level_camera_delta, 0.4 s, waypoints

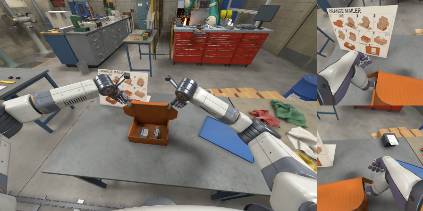R 82 452 451, -42 91 5, 60 23 77, 61, tips 15 7 124, 21 83 126, 4 84 125, -13 87 121, -27 86 110. L -181 452 477, 43 90 -2, 43 -23 -87, 63, tips 15 -6 124, 21 -83 126, 5 -85 126, -12 -82 122, -28 -89 109. Base. Head -2 45. Camera 1459, 0 70 71, 100 0 0

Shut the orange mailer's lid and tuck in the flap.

R520462501511477499504t500499500i500504499m500504500r500501501l500503499 L481462505511523500504t499500500i500496500m500497500r500494500l500500500 B500500500 E498500
